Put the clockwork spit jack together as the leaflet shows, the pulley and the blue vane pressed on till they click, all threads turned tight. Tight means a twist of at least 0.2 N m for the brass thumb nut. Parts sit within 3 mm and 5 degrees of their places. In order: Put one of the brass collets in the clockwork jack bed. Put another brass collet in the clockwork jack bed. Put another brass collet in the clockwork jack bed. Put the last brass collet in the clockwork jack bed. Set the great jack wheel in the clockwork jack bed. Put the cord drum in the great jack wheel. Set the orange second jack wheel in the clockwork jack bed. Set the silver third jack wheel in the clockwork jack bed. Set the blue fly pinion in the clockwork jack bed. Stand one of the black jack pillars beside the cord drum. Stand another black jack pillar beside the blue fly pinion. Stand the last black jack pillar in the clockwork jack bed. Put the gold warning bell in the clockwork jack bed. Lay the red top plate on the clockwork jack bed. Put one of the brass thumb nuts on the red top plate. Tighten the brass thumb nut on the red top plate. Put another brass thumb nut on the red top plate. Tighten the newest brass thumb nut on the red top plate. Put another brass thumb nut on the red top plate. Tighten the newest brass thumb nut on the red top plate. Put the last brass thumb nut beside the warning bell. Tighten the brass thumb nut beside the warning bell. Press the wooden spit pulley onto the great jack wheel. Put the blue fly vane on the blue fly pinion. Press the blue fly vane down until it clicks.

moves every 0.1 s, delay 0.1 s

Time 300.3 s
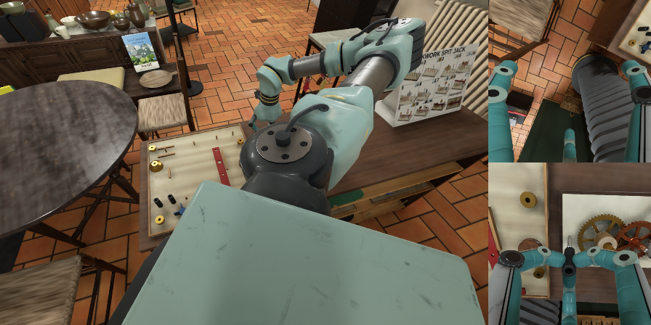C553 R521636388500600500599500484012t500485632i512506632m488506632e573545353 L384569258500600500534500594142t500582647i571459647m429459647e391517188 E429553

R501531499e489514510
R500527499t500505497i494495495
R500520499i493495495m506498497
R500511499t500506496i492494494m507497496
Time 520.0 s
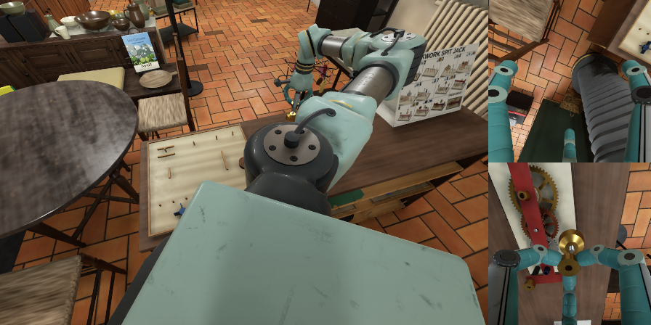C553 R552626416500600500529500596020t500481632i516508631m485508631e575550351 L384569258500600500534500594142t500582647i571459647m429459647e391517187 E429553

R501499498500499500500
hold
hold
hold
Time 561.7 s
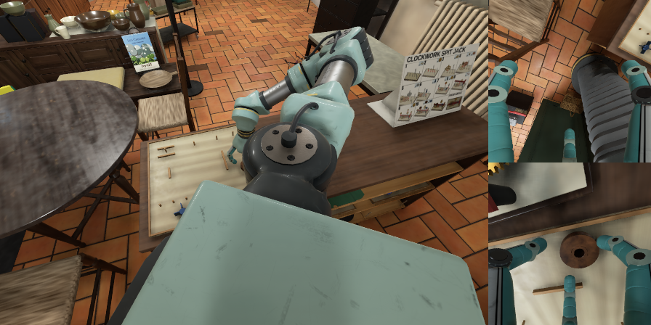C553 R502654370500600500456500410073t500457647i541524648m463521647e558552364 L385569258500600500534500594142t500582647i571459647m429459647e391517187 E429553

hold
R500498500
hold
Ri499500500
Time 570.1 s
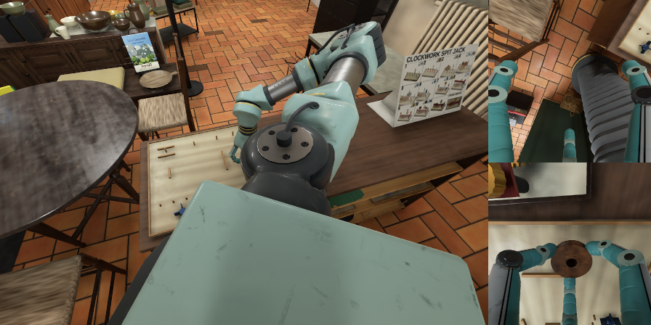C553 R503645367500600500476500403046t500472646i528516646m472517646e562549361 L385569258500600500534500594142t500582647i571459647m429459647e391517187 E429553

R486452499
R488461499
R493475499
hold
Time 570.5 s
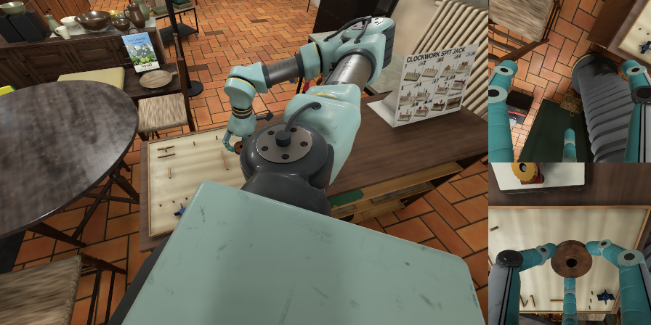C553 R498629367500600500476500403046t500472646i528516646m472517646e564546360 L385570258500600500534500594142t500582647i571459647m429459647e391517188 E429553

hold
hold
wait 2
R499498499500499501500
R498498499i478489491m520487492 B500500498
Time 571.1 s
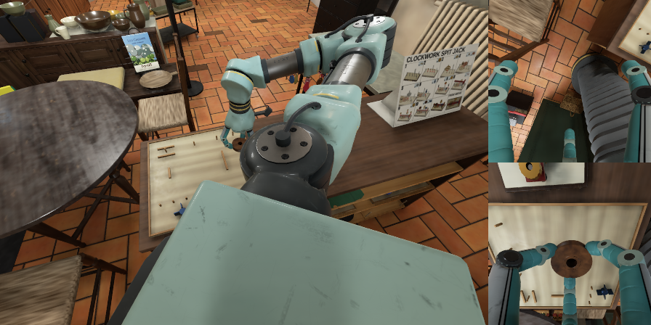C553 R497626367500600500476500403046t500472646i528516646m472517646e564546360 L385569258500600500534500594142t500582647i571459647m429459647e391517188 E429553

R497498499500499500500 B500500496
R496499498500499500500 B500500495
R495499498 B500500495
R493499498500499500500 B500501494
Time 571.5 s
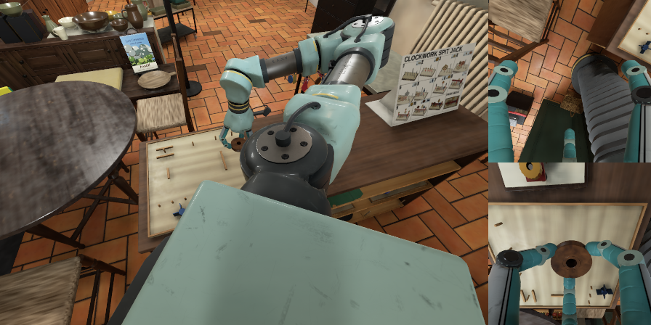C553 R496626367500600500477500403046t500472646i528517646m471516646e563546361 L385569258500600500534500594142t500582647i571459647m429459647e391517188 E429553

R492498499500498500500 B500501492
R491498498 B501500491
R490498498500497500500 B501500490
R489499499 B500501489
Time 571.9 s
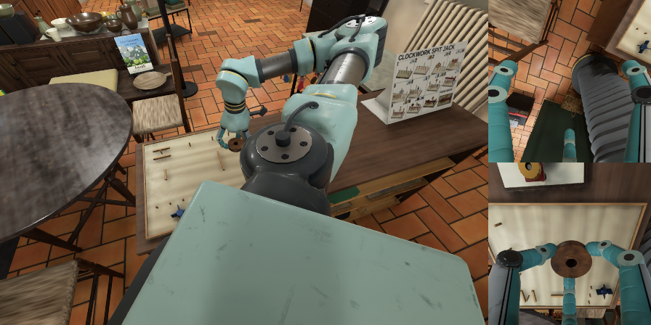C553 R493626367500600500479500402046t500472646i528517646m471516646e561546363 L385569258500600500534500594142t500582647i571459647m429459647e391517188 E429553

R488499498500497500500 B500501488
R487498497500497500500 B500500488
R486498497500496500500 B500500487
R484498498500496500500i479488491m521489491 B500501485
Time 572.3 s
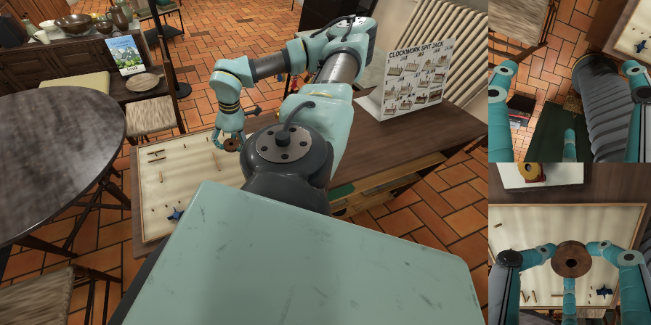C553 R489626367500600500482500402046t500472646i528517646m471516646e557547365 L385570258500600500534500594142t500582647i571459647m429459647e391517188 E429553

R484498497501496500500 B501501484
R483498496501496501500 B501501484
R482499496500496501500 B501501483
R481499496500496500500 B500501482
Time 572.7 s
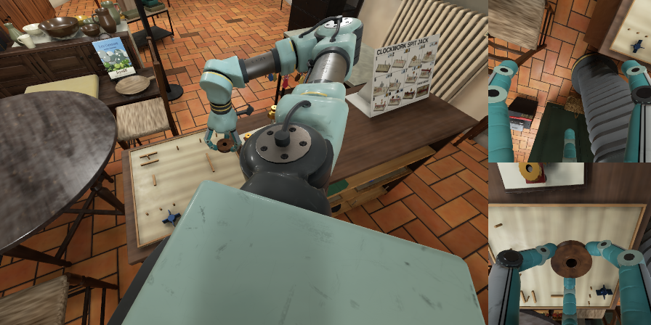C553 R483626366500600500487500401046t500472646i528516646m471517646e551548367 L385569258500600500534500594142t500582647i571459647m429459647e391517188 E429553

R480498496500496500500 B500501481
R480498495500495500500 B500501480
R479498494500495500500 B501501479
R478499494500495500500 B501501479
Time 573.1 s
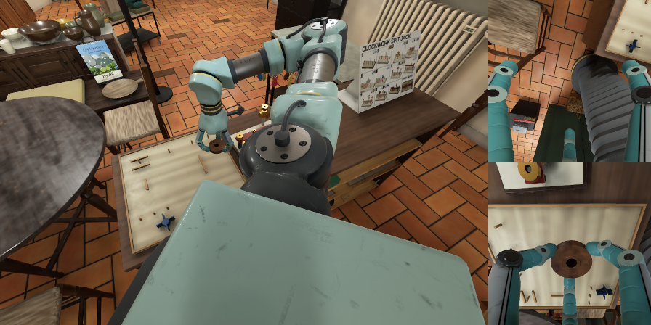C553 R476626365500600500492500400046t500472646i528516646m471517646e545550370 L385569258500600500534500594142t500582647i571459647m429459647e391517188 E429553

R477499494500495500500 B501501479
R476498493500495500500 B501501478
R477498492501495500500 B501501477
R476498492501494501500 B500501477
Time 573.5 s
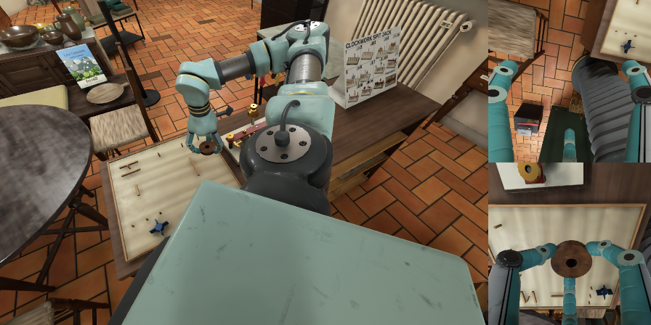C553 R468626363500600499499499400046t500472646i528516646m471517646e537552373 L385570258500600500534500594142t500582647i571459647m429459647e391517187 E429553

R476498491500494501500 B500501477
R476498491500494501500 B501501476
R475498490500494500500 B501501475
R474499490500494500500e468501504 B500501475
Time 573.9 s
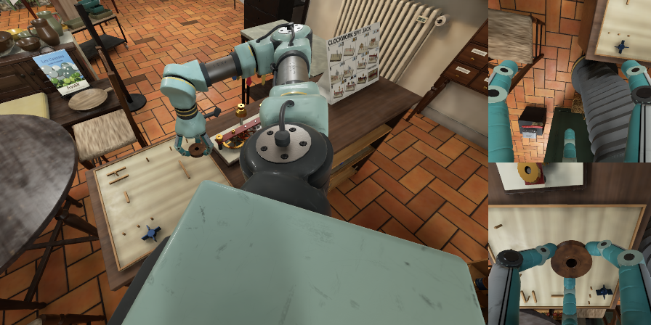C553 R460626361499600500506500400046t500472646i528516646m471517646e528554375 L385569258500600500534500594142t500582647i571459647m429459647e391517188 E429553

R474499489500494500500e469500503 B500501475
R475498488500494500500e470501502 B501501475
R476498488500494500500 B501501475
R475498487500494500500 B501501475
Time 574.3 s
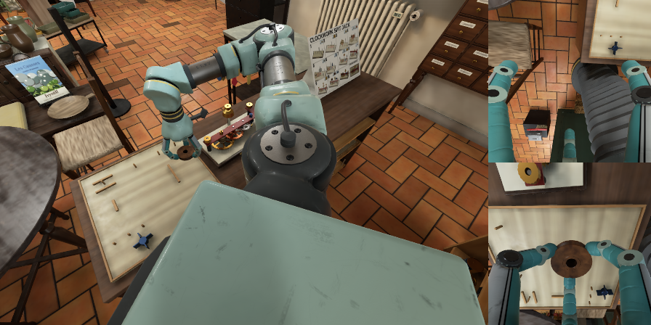C553 R451626358500600500513500401046t500472646i528516646m471517646e518554376 L385569258500600500534500594142t500582647i571459647m429459647e392517188 E429553

R475498487500494500500 B501501474
R475498486500494500500 B501501474
R475498486501494501500 B500501474
R476498485501494501500 B500501475
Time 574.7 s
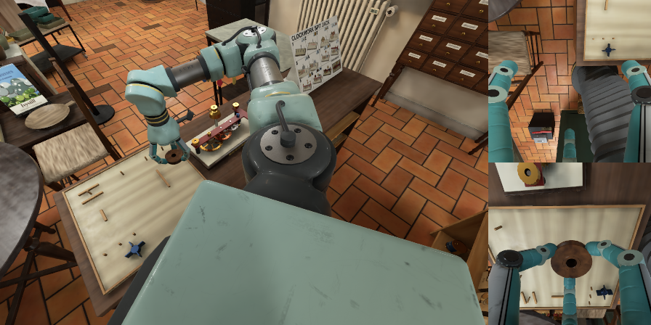C553 R442626354500600499520499402046t500472646i528516646m471517646e508555376 L385569258500600500534500594142t500582647i571459647m429459647e392517188 E429553

R477498485500494501500 B501501475
R477498485500494500500 B501501475
R476499485500494500500 B501502475
R477499484500493500500 B501502475
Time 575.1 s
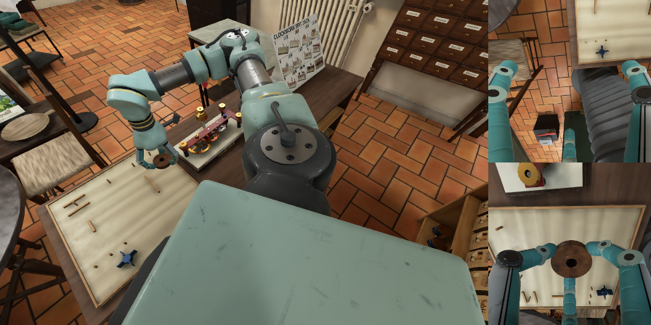C553 R433626349500600500527500404046t500472646i528516646m471517646e498556375 L385569258500600500534500594142t500582647i571459647m429459647e392517188 E429553

R478498483500494500500 B501501475
R479498483500494500500 B500501476
R480498484500494500500 B500501477
R481498483500494501500 B501501477
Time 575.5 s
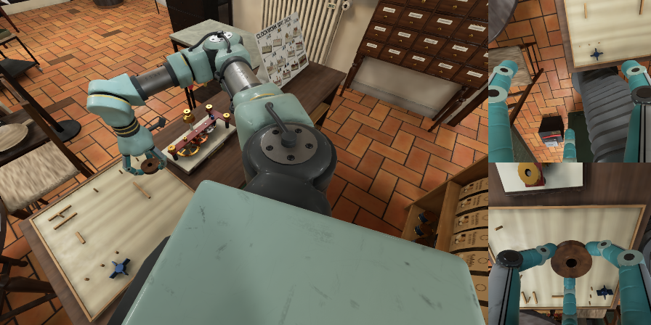C553 R425626344500600500534500406046t500472646i528516646m471517646e489557373 L385569258500600500534500594142t500582647i571459647m429459647e392517188 E429553

R481498483500495501500 B501501477
R481499483500495500500 B500501478
R482499484500495500500 B500501479
R484498484501495500500 B501501479
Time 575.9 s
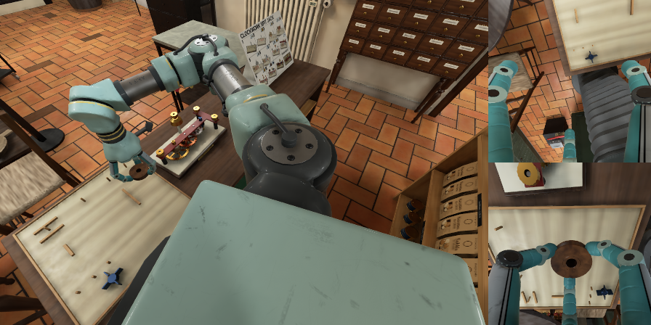C553 R418626339500600499541500409046t500472646i528516646m471517646e481557370 L385569258500600500534500594142t500582647i571459647m429459647e392517188 E429553

R484498484501495501500 B501501480
R484498484500495500500 B501501481
R485498485500495500500 B500501481
R486498485500496500500 B500501482
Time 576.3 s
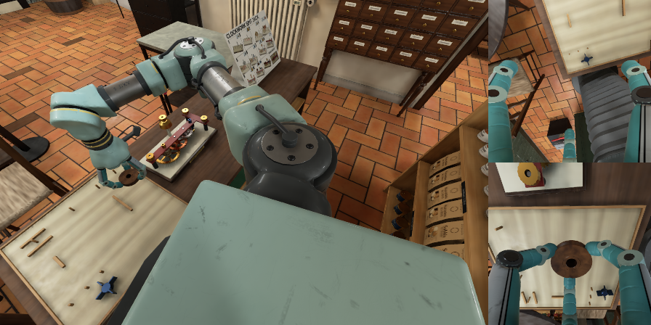C553 R412626334500600500546500411046t500472646i528516646m471517646e474557367 L385569258500600500534500594142t500582647i571459647m429459647e392517188 E429553

R488498485500496501500 B500500483
R488498486500496501500 B501500484
R489499487500496500500 B501501485
R489499487500496500500 B501501486
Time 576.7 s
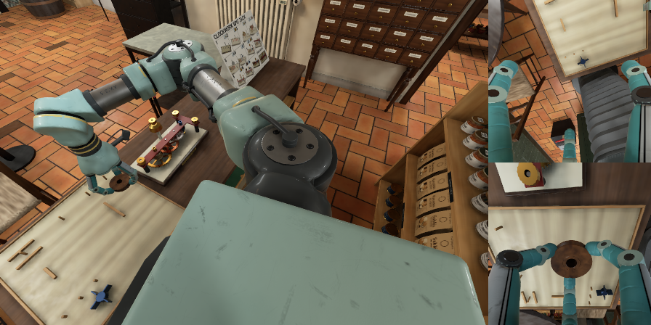C553 R407626329499600500551500414046t500472646i528516646m471517646e468558364 L385569258500600500534500594142t500582647i571459647m429459647e392517188 E429553

R490498487500497500500 B500501486
R491498488500497500500 B500501487
R493498489500497500500 B500500488
R494498490 B500500490
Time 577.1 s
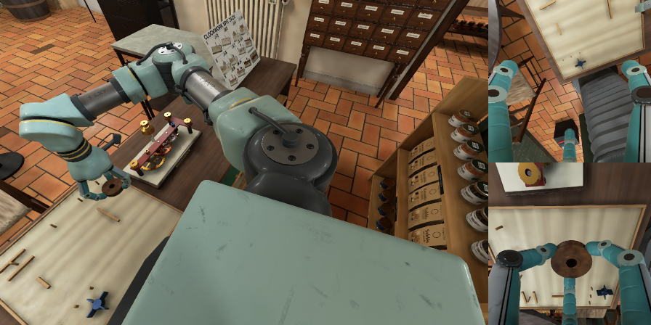C553 R403626325500600499554500416046t500472646i528516646m471517646e464558361 L385569258500600500534500594142t500582647i571459647m429459647e392517188 E429553

R494499491500498500500 B500500491
R495499492500498500500 B501501492
R495499492 B501501492
R496498493500498500500 B500500493
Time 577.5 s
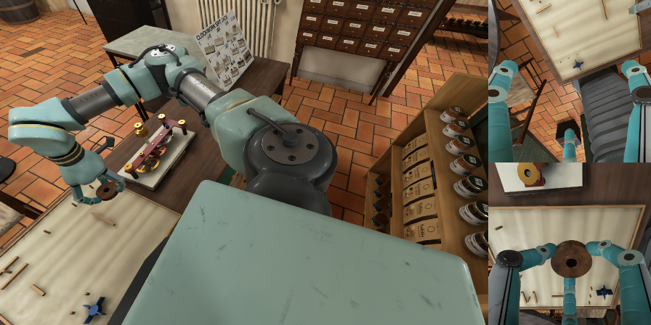C553 R401626322500600499557500417046t500472646i528516646m471517646e460558359 L385569258500600500534500594142t500582647i571459647m429459647e392517188 E429553

R497498494 B500500495
R499498496 B500500496
R499499497
R499499497501499500500 B500500498
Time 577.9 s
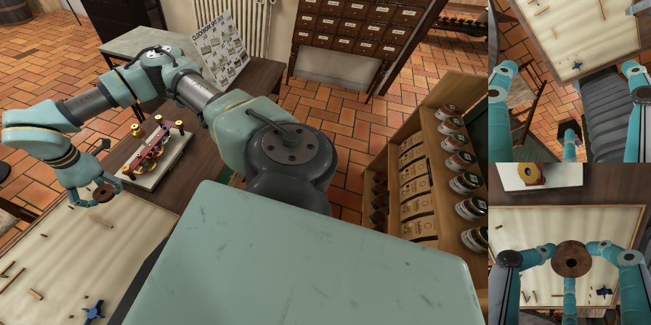C553 R399626320500600499558499419046t500472646i528516646m471517646e459558358 L385569258500600500534500594142t500582647i571459647m429459647e392517188 E429553

hold
hold
hold
hold
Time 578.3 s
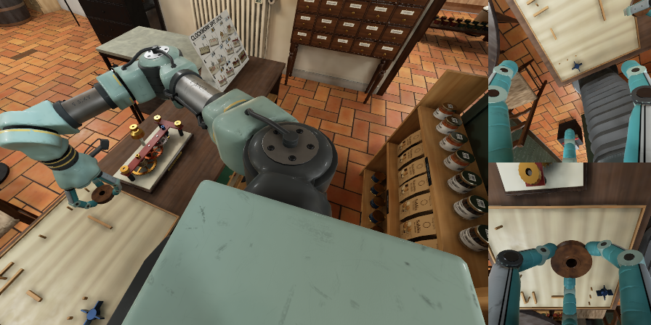C553 R399626320500600500559500419046t500472646i528516646m471517646e458558357 L385569258500600500534500594142t500582647i571459647m429459647e392517188 E429553

R496494490493497506500 L496506497509498495500t500496500i496502500m504502500
R490489481486494511500 L490514494519495489500t500488500i489506500m511506500
R486485472480491516500 L484521492526493484500t500488500i490506500m510506500
R483483468478490518500 L483523491528493483500t500490500i491506500m509506500
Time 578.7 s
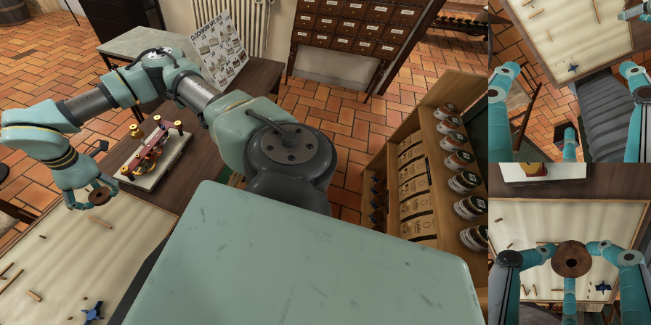C553 R397625317495600493561498421046t500472646i528516646m471517646e460559358 L384571258505600508531490594137t500577647i566462647m434462647e390522183 E429553

R482483466477490519500 L483523491529493483500t500494500i491506500m509506500
R482483467476490520500 L484523492529493483500t500495500i490505500m510506500
R483483467476490520500 L484523493529493483500t500495500i490505500m510505500
R483483468476490520500 L484524493528493483500t500494500i490505500m510505500
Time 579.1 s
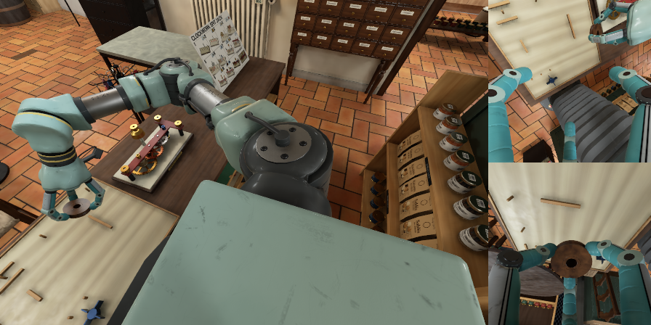C553 R390619305476591466571492430046t500472646i528516646m471517646e466567361 L379579256523588542518454587110t500566647i554469647m446469647e388543167 E429553

R482484468476490519500 L484524493528493483500t500492500i490506500m510505500
R482484468475489519500 L484524493528493483500t500492500i491506500m509505500
R482484467475489520500 L484524494529492483500t500491500i496503500m504502500
R481484467476490520500 L485525494529492483500t500491500i497502500m503502500
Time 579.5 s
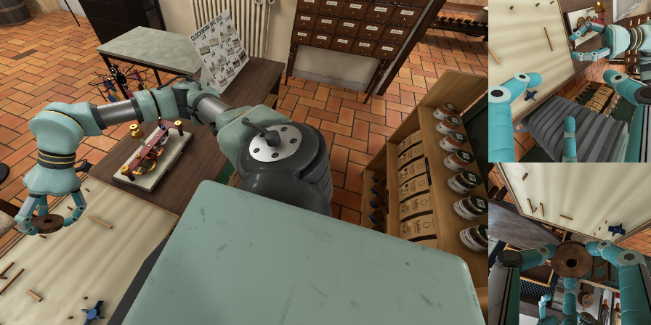C553 R383614293464570438582492443046t500472646i528516646m471517646e469578360 L373587255535563570498426567087t500557647i542476647m458475647e391564156 E429553

R481485467476490520500 L485525494529492483500t500492500
R481485467476490520500 L486525495528493483500t500499500i493504499m507504499
R481485467475490520500 L486524496528493483500t500489498i481511495m519511495
R481485467476491519500 L488523496526493484500t500495499i495502499m504503499
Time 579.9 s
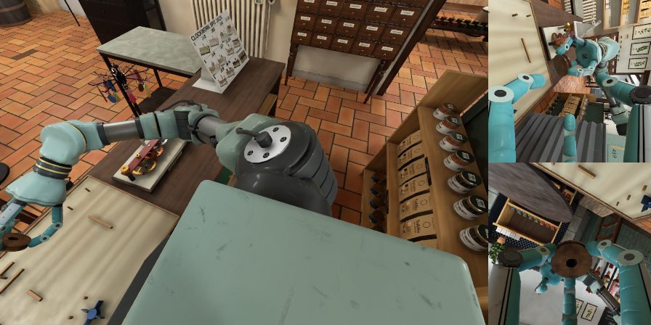C553 R376608282460540417589497455046t500472646i528516646m471517646e467591352 L367595254537527589476411538075t500548647i539478647m461478647e397584154 E429553

R482486469477491518500 L492515497518495489500t500498500i506496501m494497501
R485488472480492516500 L497507498
R491491481487495511500 Li507496501
R497495490494498506500 Lt500501500
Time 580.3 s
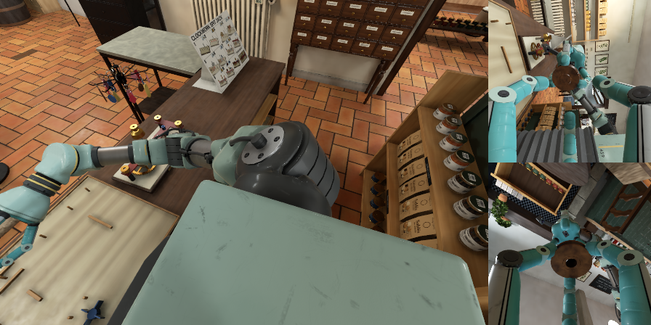C553 R370602271465507407594506465046t500472646i528516646m471517646e460603337 L363601253534500594461409514069t500544646i536479646m463479646e402596157 E429553

hold
R502498500
hold
hold
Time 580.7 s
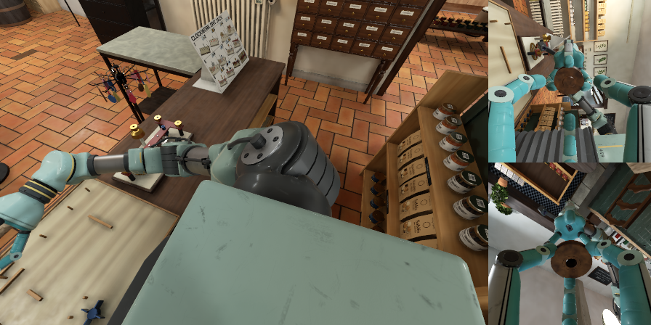C553 R368601268467500406594509467046t500472646i528516646m471517646e458604334 L363601253534500594461409514073t500545647i539477647m461478647e402596157 E429553

hold
R502498501 L502498501
L503497501
hold
R502499501
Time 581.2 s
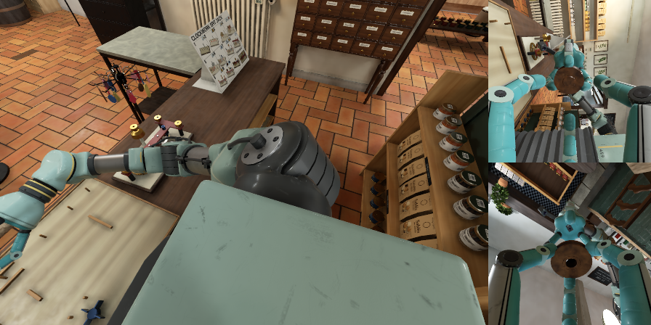C553 R368601268466500406594509467046t500472646i528516646m471517646e458604334 L364600253534500594461409514074t500545647i539477647m461478647e402596158 E429553

hold
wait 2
L504498508
L507498516
L509499523
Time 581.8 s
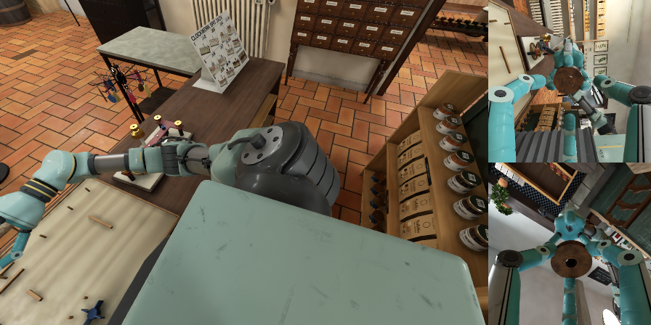C553 R368601269466500406594509467046t500472646i528516646m471517646e458604334 L364600254534500594461409514074t500545647i539477647m461478647e402596158 E429553

L509499524
L508499521
L507498517
L506498513
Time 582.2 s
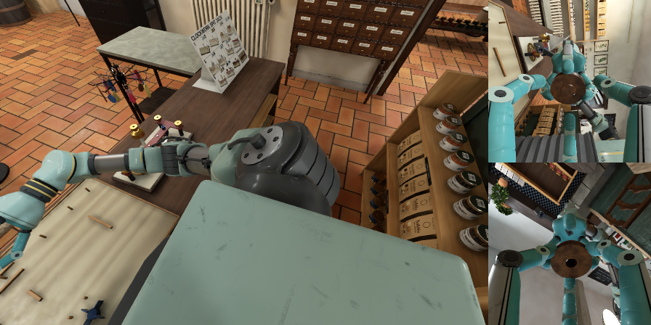C553 R368601269466500406594509467046t500472646i528516646m471517646e458604334 L366601261534500594461409514074t500545647i539477647m461478647e402597162 E429553

L505498511
L504499507
hold
hold
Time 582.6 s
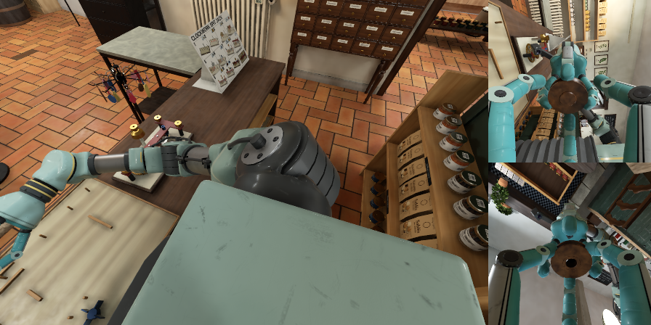C553 R368601269466500406594509467046t500472646i528516646m471517646e458604334 L368600266534500594461409514074t500545647i539477647m461478647e402598164 E429553

L502498500
hold
Lt500496500i496502500m504502500
Lt500495500i496503500
Lt500495500i496503500m504502500
Lt500495500i496503500m504503500
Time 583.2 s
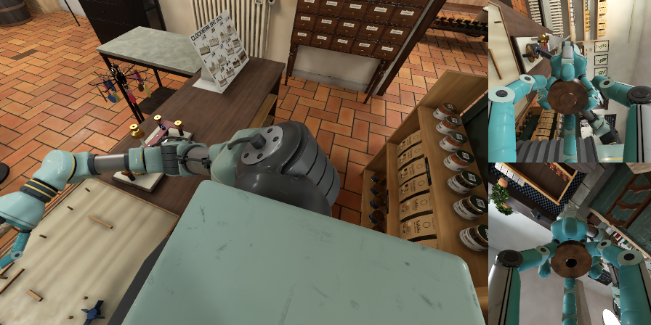C553 R368601269466500406594509467046t500472646i528516646m471517646e458604334 L368600266534500594461409514068t500542647i536479647m463479647e402598164 E429553

Lt500495500i496502500m504503500
Lt500495500i496502500m505503500
Lt500495500i495502500m505502500
Lt500495500i496502500m505502500
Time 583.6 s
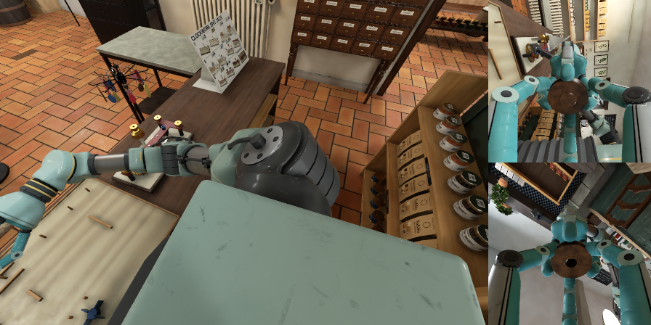C553 R368601269466500406594509467046t500472646i528516646m471517646e458604334 L368600266534500594461409514057t500536647i532482647m468482647e402598164 E429553

Lt500495500i496503500m505502500
Lt500495500i500500499m500500499
Lt500499500i499501500m502501500
Lt500495498i491505497m509505497
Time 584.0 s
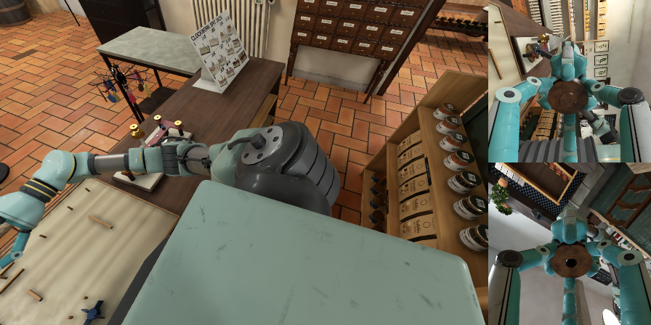C553 R368601268466500406594509467046t500472646i528516646m471517646e458604334 L368600266534500594461409514049t500530646i529483646m471483647e402598164 E429553

Lt500489496i483510494m517510494
Lt500485494i478512491m522512491
Li480511492
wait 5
Rt500508497i488494496m511493496
Rt500500499i499500500m501500500
Rt500499500i501501500m499501500
Rt500498500i502501500m498501500
Rt500497500i503502500m497502500
Rt500490500i507504500m493504500
Rt500486500i509505500m491505500
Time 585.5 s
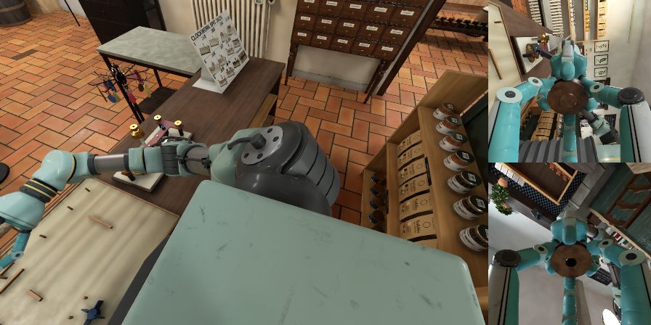C553 R368601269466500406594509467053t500469646i531518646m468518646e458604334 L368600266534500594461409514046t500529646i528484646m472484646e402598164 E429553

Rt500490500i505503500m495503500
hold
hold
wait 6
R503498505
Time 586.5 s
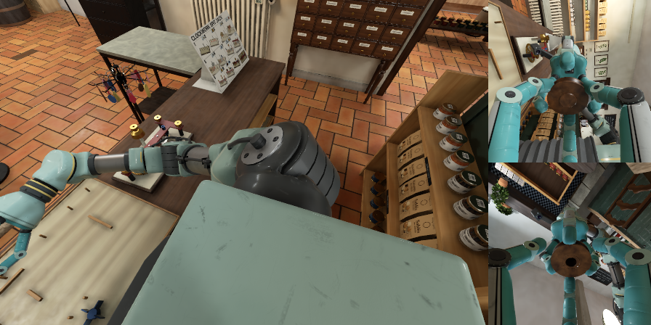C553 R368601269466500406594509467071t500456646i538522646m462522646e458604334 L368600266534500594461409514046t500529646i528484646m472484646e402598164 E429553

R507498515 Li480510492
R511498525
R514499532
R518500536505500498500
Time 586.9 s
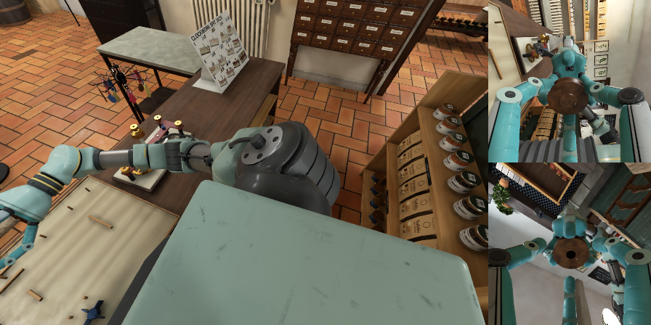C553 R371601274466500406594509466071t500456646i538522646m462522646e460604336 L368600266534500594461409514046t500529646i528484646m472484646e402598164 E429553

R522501538515500495500
R524501538524499492500
R525501537529499490500
R526501536531499489500 L503502501495500502500
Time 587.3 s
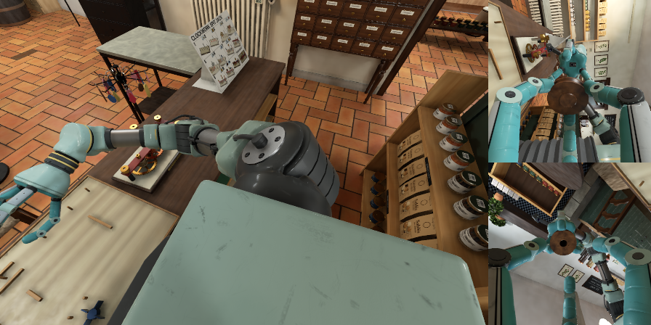C553 R378602287467520408594509468071t500456646i538522646m462522646e467598347 L368600266534500594461409514046t500529646i528484646m472484646e402598164 E429553

R526501536532500489500 L506508502485500506500
R526501536532500489500 L509514504476500509500
R525502536532500489500 L511517505470500510500
R525502535532500489500 L512518505469500511500
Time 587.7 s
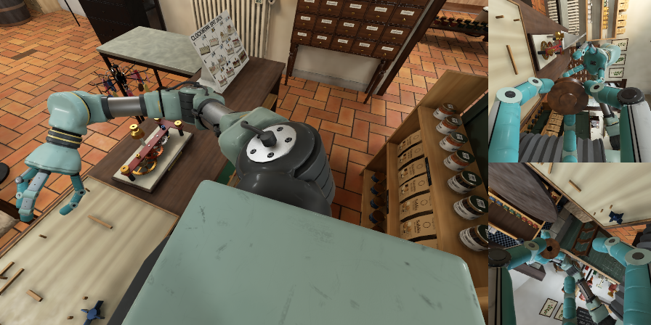C553 R387605300473556422596508472071t500456646i538522646m462522646e471581360 L370605267533520592467411531046t500529646i528484646m472484646e400594162 E429553

R525503535533500489500 L511518506468500511500
R525503535533499489500 L511519506469500511500
R525503535532499489500 L511519506469500511500
R524503534532500489500 L512519507469500511500i479509492
